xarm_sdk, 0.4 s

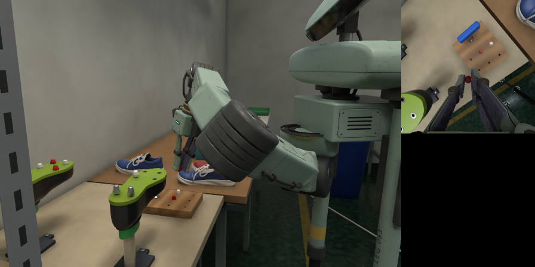R 523 -142 161, 24 -12 -96, -85 -50 -15, 12. Camera 568 680 420, -12 -97 -21, -99 12 0
arm.set_servo_cartesian([522.6, -142.3, 161.4, -171.1, -12.8, -61.7])
arm.set_gripper_position(85)

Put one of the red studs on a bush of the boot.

arm.set_servo_cartesian([548.4, -88.7, 219.5, -171.7, -14.2, -45.2])
arm.set_gripper_position(18)
